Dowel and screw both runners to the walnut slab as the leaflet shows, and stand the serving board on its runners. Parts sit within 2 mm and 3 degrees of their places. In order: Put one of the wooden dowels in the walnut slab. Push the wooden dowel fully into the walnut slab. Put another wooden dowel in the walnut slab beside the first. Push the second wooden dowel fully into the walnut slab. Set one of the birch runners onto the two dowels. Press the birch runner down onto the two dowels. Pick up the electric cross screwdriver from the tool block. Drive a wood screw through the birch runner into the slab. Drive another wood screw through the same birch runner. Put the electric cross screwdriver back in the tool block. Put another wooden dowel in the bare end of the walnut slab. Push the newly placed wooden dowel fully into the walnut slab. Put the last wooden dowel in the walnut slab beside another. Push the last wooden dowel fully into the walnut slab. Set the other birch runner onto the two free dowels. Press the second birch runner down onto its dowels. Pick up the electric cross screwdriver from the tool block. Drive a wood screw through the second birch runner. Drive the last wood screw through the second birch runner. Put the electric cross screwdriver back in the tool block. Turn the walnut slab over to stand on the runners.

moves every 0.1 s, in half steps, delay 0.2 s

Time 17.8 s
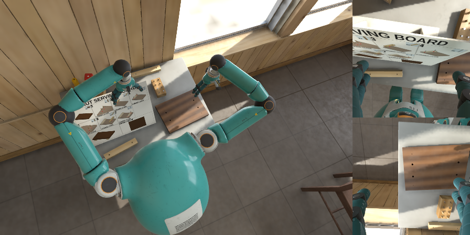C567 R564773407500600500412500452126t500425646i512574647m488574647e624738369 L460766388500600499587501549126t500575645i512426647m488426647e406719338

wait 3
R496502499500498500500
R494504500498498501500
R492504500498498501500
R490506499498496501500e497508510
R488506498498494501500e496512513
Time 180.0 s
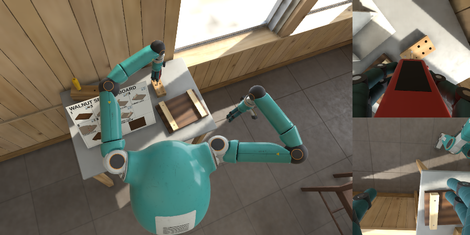C567 R608780374500600500412500452110t500436646i512563646m488563647e645731310 L497789434500600500526500597035t500527645i512474646m488474646e444737380

hold
L500512502
L502526504500500502500
L502526502
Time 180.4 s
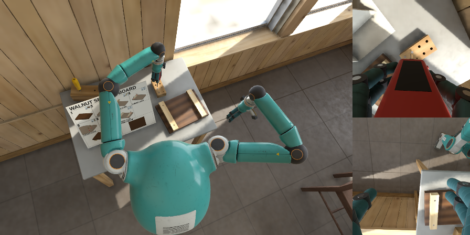C567 R608780374500600500412500452110t500436646i512563646m488563647e645731310 L497791433501600500526499597035t500527645i512474646m488474646e443738381

L502516502
L502512500
L500510500
L500512500
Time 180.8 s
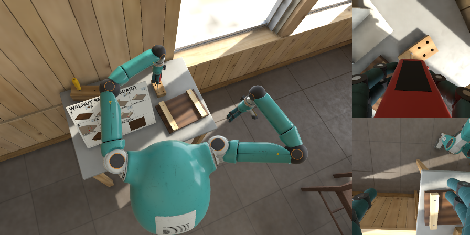C567 R608780374500600500412500452110t500436646i512563646m488563647e645731310 L497796434500600500526500597035t500527645i512474646m488474646e444740382

L498514500
L498516500
hold
hold
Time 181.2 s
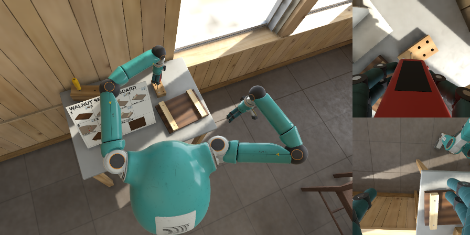C567 R608780374500600500412500452110t500436646i512563646m488563647e645731310 L497797434500600501526499597035t500527645i512474646m488474646e444740382

L500512500
hold
hold
hold
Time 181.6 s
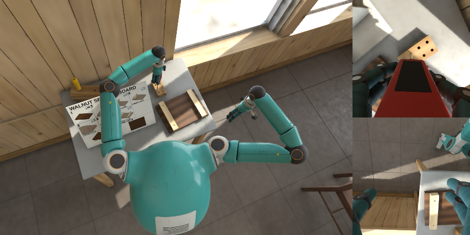C567 R608780374500600500412500452110t500436646i512563646m488563647e645731310 L497797434500600501526499597035t500527645i512474646m488474646e444741382

hold
hold
L498498500
L498486500
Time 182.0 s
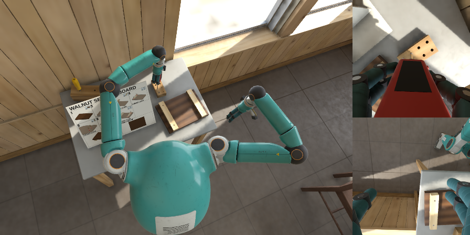C567 R608780374500600500412500452110t500436646i512563646m488563647e645731310 L497797434500600501526499597035t500527645i512474646m488474646e444741382

L500476500
L502472498500500500500
L500482498
L500492500
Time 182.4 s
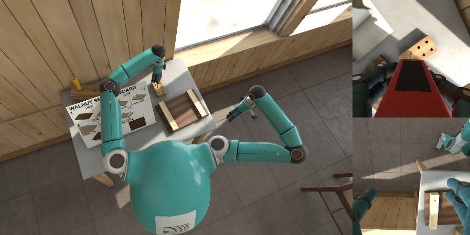C567 R608780374500600500412500452110t500436646i512563646m488563647e645731310 L497794434500600500526500597035t500527645i512474646m488474646e444740381

hold
hold
L500478500
L500460500
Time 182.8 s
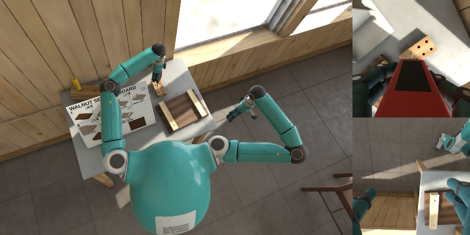C567 R608780374500600500412500452110t500436646i512563646m488563647e645731310 L497792434499600500526500597035t500527645i512474646m488474646e445739381

L502452494
L503456486
L508460471500490500500
L515470451500480500500
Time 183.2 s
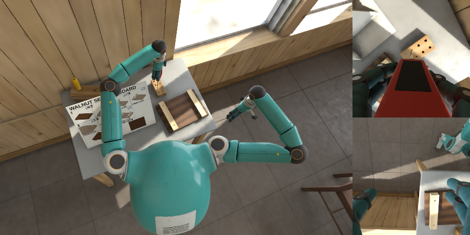C567 R608780374500600500412500452110t500436646i512563646m488563647e645731310 L498784433500600500526500597035t500527645i512474646m488474646e446736380

L523482426500474500500
L528492408498468500500
L528498404498466498500
L526502414498470498500
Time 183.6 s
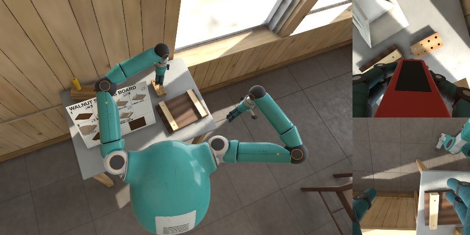C567 R608780374500600500412500452110t500436646i512563646m488563647e645731310 L501779423500600501514499599035t500527645i512474646m488474646e442730378

L516518443498480500500e492490495
L508528475e496502500
L502520494e496508502
L500508500e498504500
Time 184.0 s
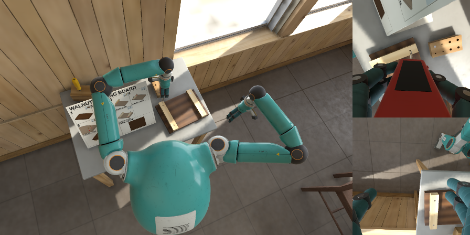C567 R608780374500600500412500452110t500436646i512563646m488563647e645731310 L506782405499600500492499600035t500527645i512474646m488474646e438727376

L500498500
hold
L500498500
L502508500
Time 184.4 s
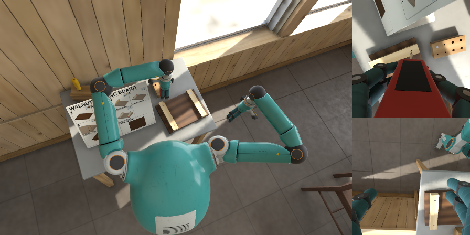C567 R608780374500600500412500452110t500436646i512563646m488563647e645731310 L506784405500600500492500600035t500527645i512474646m488474646e438728376

L502516500
L502520500
L502520500
L500522500
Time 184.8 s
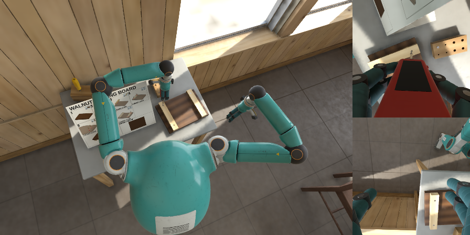C567 R608780374500600500412500452110t500436646i512563646m488563647e645731310 L507786405500600500492500600035t500527645i512474646m488474646e438729376

L500524500
L500522500
L500516498
L500506498
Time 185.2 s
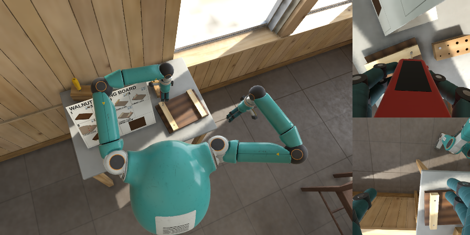C567 R608780374500600500412500452110t500436646i512563646m488563647e645731310 L507792405500600500492500600035t500527645i512474646m488474646e437731377

hold
hold
L500504500
L500508500
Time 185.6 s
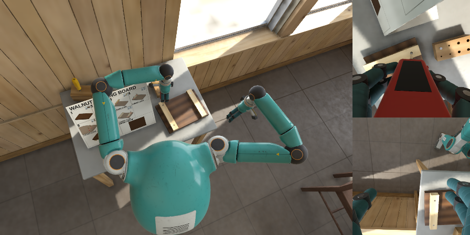C567 R608780374500600500412500452110t500436646i512563646m488563647e645731310 L507793405500600500492500600035t500527645i512474646m488474646e437732378

L500514500
L498520500
L498524500
L498528500
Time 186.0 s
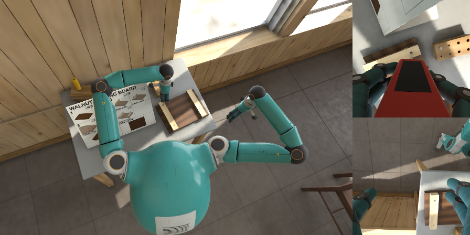C567 R608780374500600500412500452110t500436646i512563646m488563647e645731310 L507793405500600500492500600035t500527645i512474646m488474646e437732378

L498530500
L498530500
L498532500
hold
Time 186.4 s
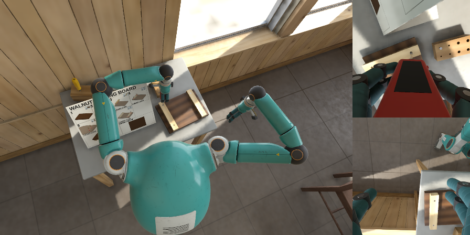C567 R608780374500600500412500452110t500436646i512563646m488563647e645731310 L507793405500600501491499600035t500527645i512474646m488474646e437732378

hold
L498532500
hold
L500532500
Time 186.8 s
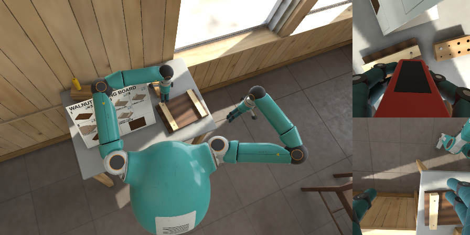C567 R608780374500600500412500452110t500436646i512563646m488563647e645731310 L507794405500600501491499600035t500527645i512474646m488474646e437733378

hold
L498532500
hold
hold
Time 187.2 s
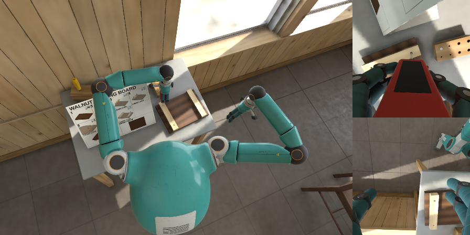C567 R608780374500600500412500452110t500436646i512563646m488563647e645731310 L507794405500600501491499600035t500527645i512474646m488474646e437733378

L498532500
hold
L498532500
hold
